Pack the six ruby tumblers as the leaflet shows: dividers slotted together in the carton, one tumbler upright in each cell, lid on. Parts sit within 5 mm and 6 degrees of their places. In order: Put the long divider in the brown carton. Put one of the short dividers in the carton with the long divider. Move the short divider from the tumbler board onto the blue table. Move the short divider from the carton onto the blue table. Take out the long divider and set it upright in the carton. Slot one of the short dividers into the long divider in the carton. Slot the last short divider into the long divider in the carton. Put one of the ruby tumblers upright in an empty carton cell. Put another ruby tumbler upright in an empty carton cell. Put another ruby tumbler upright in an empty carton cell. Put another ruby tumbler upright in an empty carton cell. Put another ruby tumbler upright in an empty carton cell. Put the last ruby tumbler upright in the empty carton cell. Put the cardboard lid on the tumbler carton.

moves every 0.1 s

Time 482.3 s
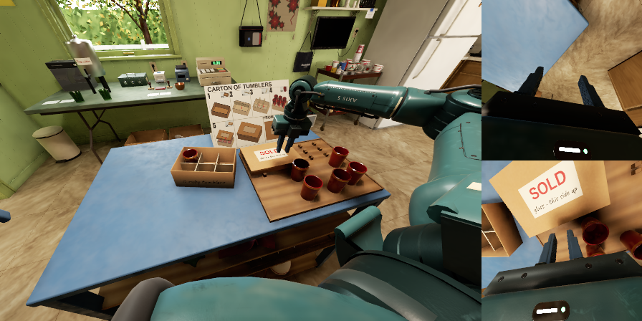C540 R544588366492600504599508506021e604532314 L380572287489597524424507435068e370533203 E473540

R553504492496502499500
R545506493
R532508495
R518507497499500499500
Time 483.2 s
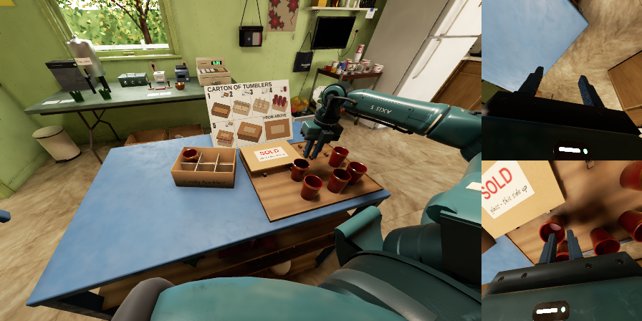C540 R565592362493600500600507504021e614538303 L380572287489597524424507435068e370533203 E473540

R500511499
R500522497499500501500
R501525497
R500521499
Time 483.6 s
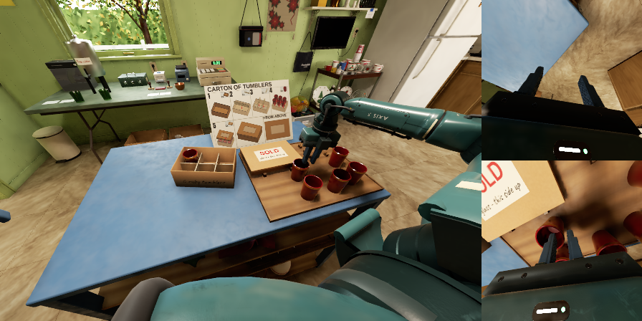C540 R565599362492600499600508504021e614538303 L380572287489597524424507435068e370533203 E473540

R500513500
hold
hold
R500499500500500500479
hold
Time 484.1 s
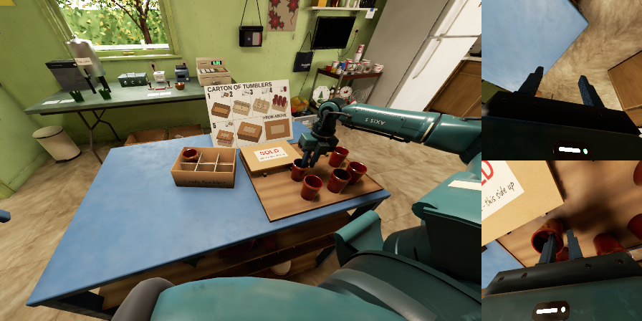C540 R565602361492600499600508504021e614539303 L380572287489597524424507435068e370533203 E473540

hold
hold
hold
hold
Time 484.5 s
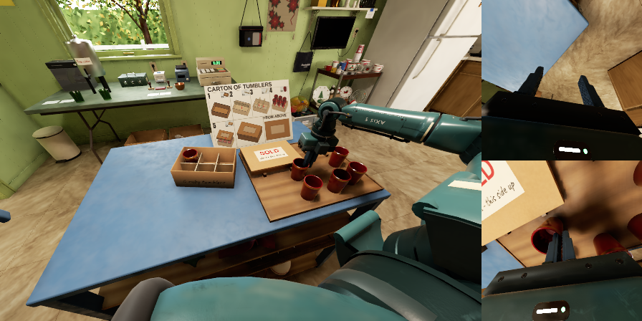C540 R565602362492600499600508504005e614539303 L380572287489597524424507435068e370533203 E473540

hold
hold
hold
hold
R500487500
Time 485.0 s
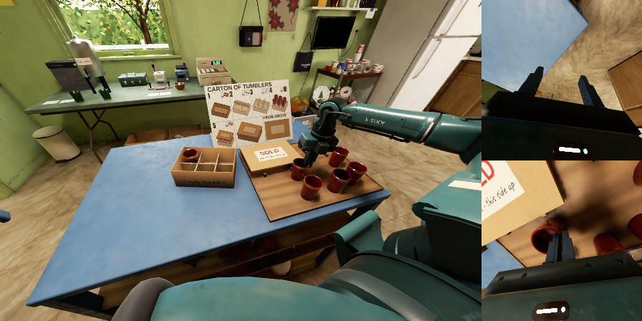C540 R565602361493600499600508504005e614539303 L380572287489597524424507435068e370533203 E473540

R500472500
R500461499
R499457499
R493458501
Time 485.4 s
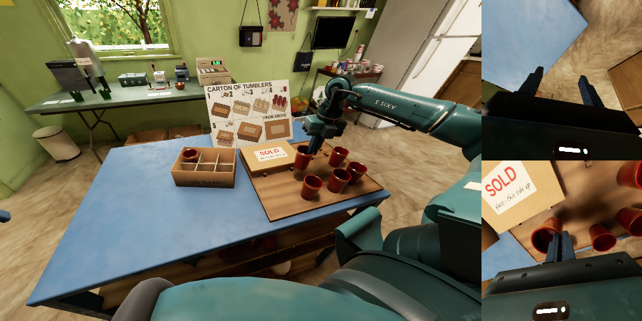C540 R565584362492600499600508504005e614538302 L380572287489597524424507435068e369533203 E473540

R484462503500501500500e490487511
R469474506e484481518
R455487509500502500500
R447497510500502500500
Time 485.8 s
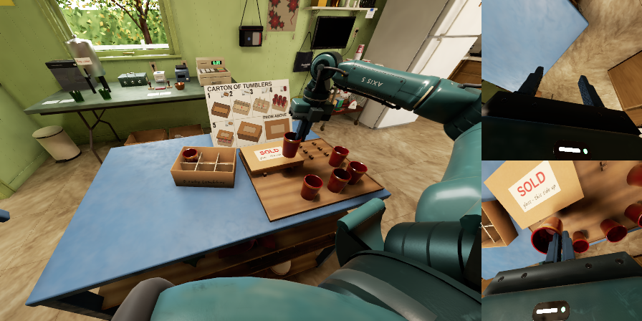C540 R550575365493600499600507502005e607530311 L380571287489597524424507435068e370533203 E473540

R445500510500502500500
R446500509500502501500
R446500509501502501500
R446499510501502501500
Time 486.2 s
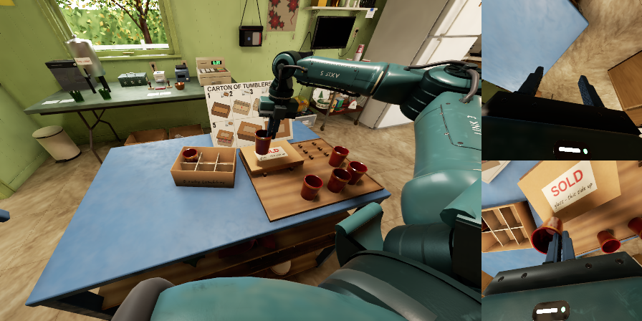C540 R529575369493600500600507499005e591524323 L380571287488597524424507435068e370533203 E473540

R446499510500502500500
R446500510500502500500e453490518
R446500510501502501500
R447500509501502501500
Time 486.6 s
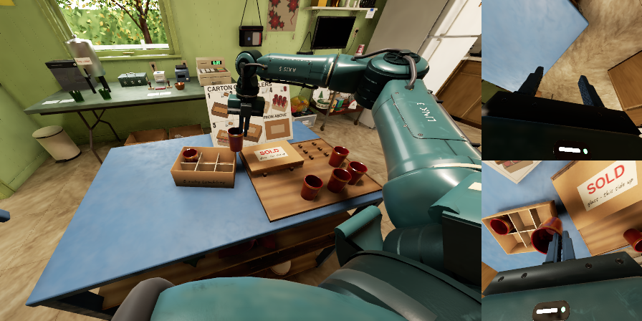C540 R503575374493600500600507496005e571520331 L380571287488597523424507435068e370533203 E473540

R447501509500502500500
R448503509500502500500
R452506509
R465509507
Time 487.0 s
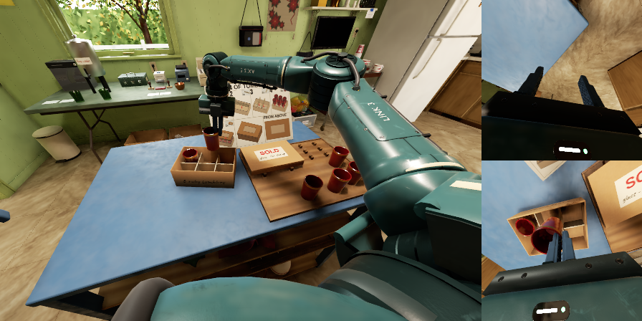C540 R481577379493600500600507494005e548521335 L380571287488597523424507435068e370533203 E473540

R478510505
R490506503
R497502501
hold
R500500500
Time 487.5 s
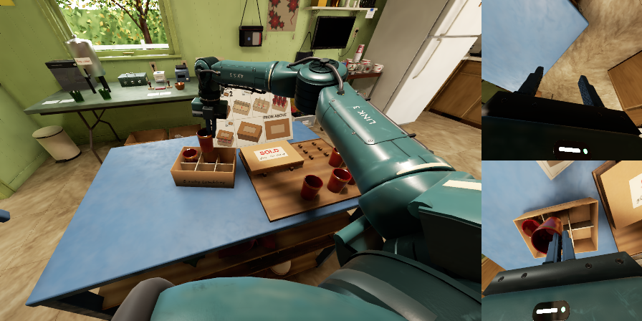C540 R477579380493600500600507494005e541523335 L380571287489597524424507435068e370533203 E473540

hold
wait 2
R500504498500501501500
R501510496
R501517497
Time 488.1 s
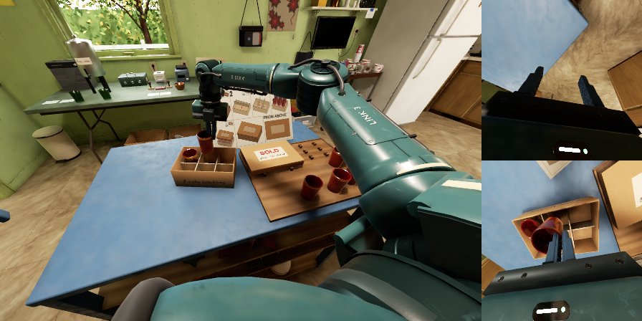C540 R477582379492600501599508493005e542524335 L380571287489597524424507435068e370533203 E473540

R500523499
R500529500501500500500
R500532500
R500531499
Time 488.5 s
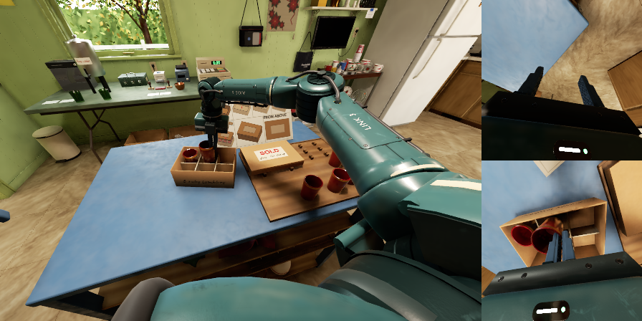C540 R477594378492600501599508493005e543530336 L380571287489597524424507435068e370533203 E473540

R500526500
R500519500
R500512500
R500505500
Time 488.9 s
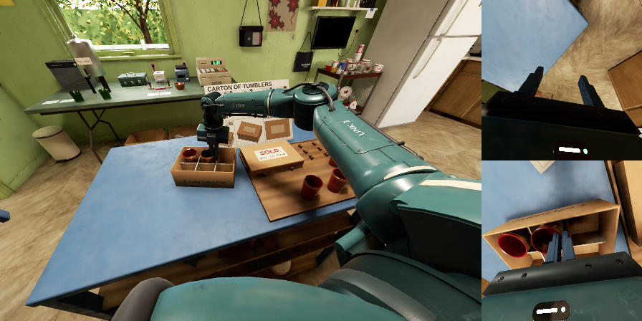C540 R477602378492600501599508493005e542534336 L380571287489597524424507435068e370533203 E473540

hold
hold
R500501500500501500514
R500501500500501500508
hold
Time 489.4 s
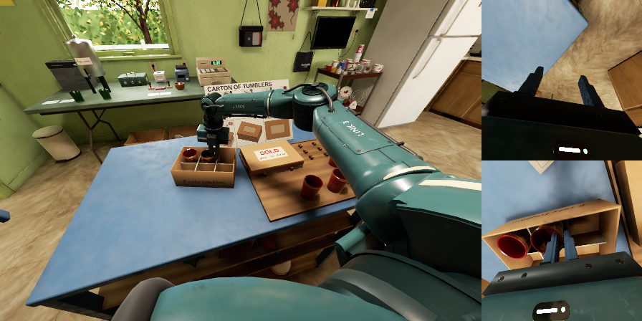C540 R477603378492600501599508492013e542534336 L380571287489597524424507435068e370533203 E473540

hold
R500493500
R500481500
R504470499e505482499
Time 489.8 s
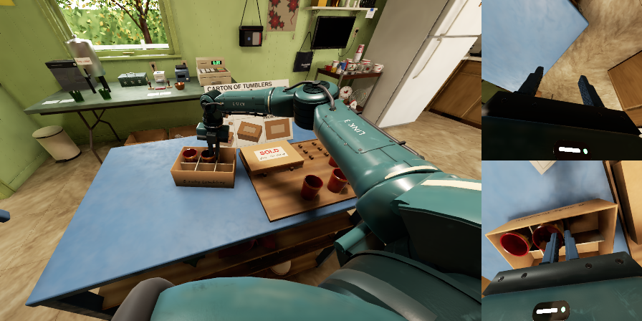C540 R477600378492600502599508492013e542532336 L380571287489597523424507435068e370533203 E473540

R511465496500499500500
R523471491
R537485486499498500500
R547496483
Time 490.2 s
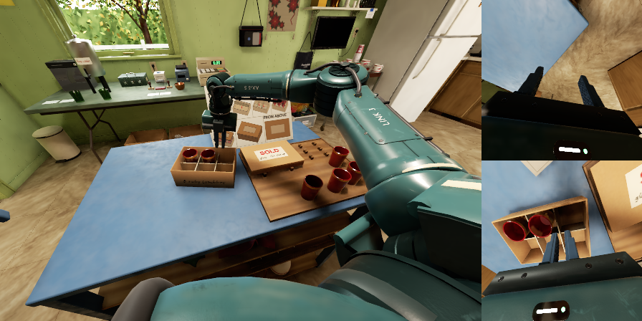C540 R484588376492600502599508493013e555525335 L380571287489597524424507435068e370533203 E473540

R550500481500498500500
R549501481500498499508
R549500481499498499500
R549501481
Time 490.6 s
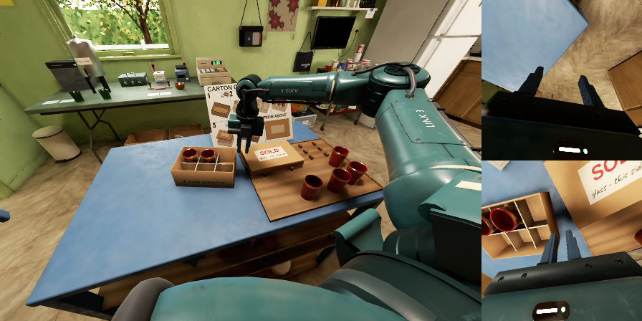C540 R505588367492600501600508496017e577525330 L380571287489597524424507435068e370533203 E473540

R550501481499498500500
R550500481e546507475
R549500481500498499500e543507472
R549500481500498499500
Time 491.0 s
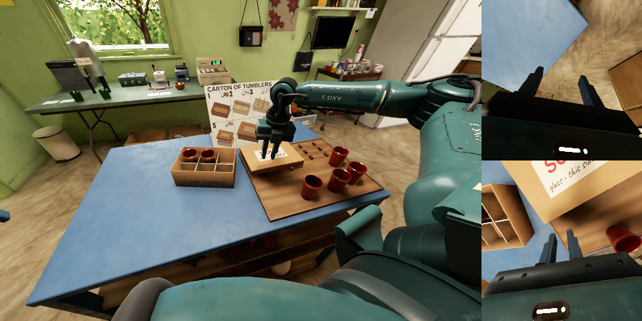C540 R529588357492600501600508499021e598528319 L380571287489597524424507435068e370533203 E473540

R550501481499498499500
R550501481499498499500
R550500481499498499500
R548501481
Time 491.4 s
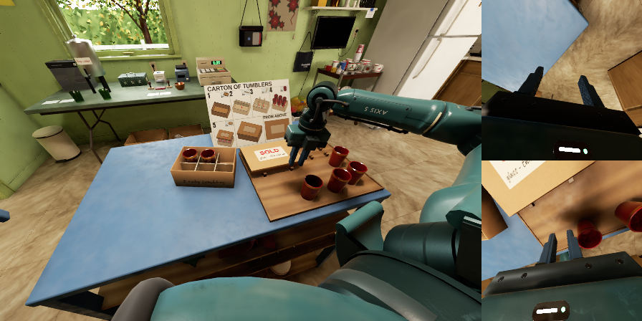C540 R548588349492600500600508502021e614537303 L380571287489597524424507435068e370533203 E473540

R546505482500498499500
R539507485
R528508490
R516507495
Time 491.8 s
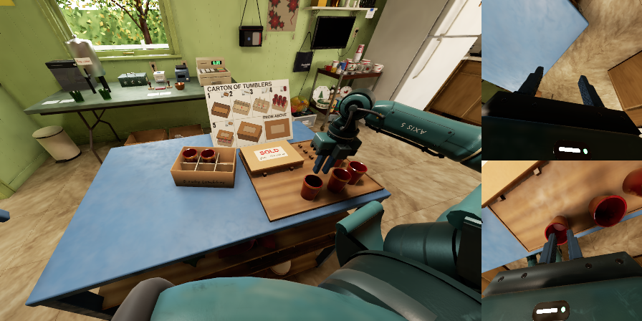C540 R567590341492600500600508504021e622545287 L380571287489597524424507435068e369533203 E473540

R507504498
hold
hold
hold
hold
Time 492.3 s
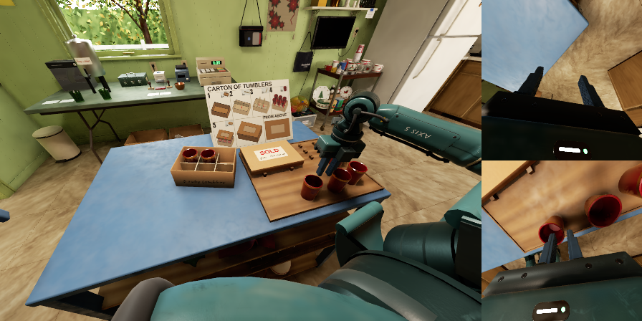C540 R568591340493600500600507504021e622546286 L380571287489597524424507435068e370533203 E473540

R499510498
R498520496499499501500
R499523497
R500520499
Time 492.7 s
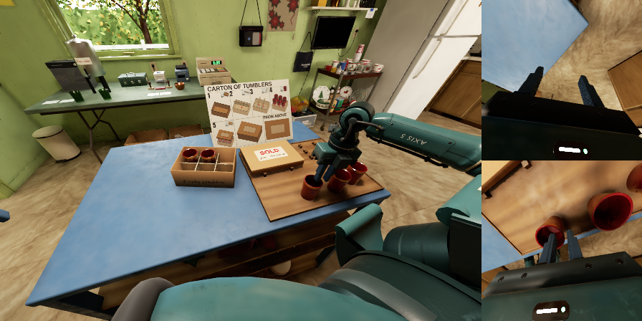C540 R568598339492600499600508505021e623546285 L380571287489597524424507435068e370533203 E473540

R500512500
R500504500
hold
R500500500500500500479
hold
R500500500
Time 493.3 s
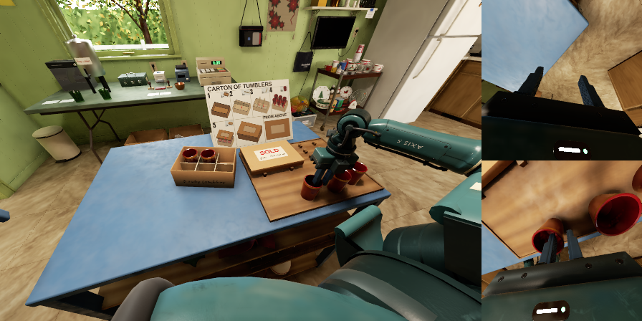C540 R568601339492600499600508505021e623546285 L380571287489597524424507435068e370533203 E473540

hold
hold
hold
hold
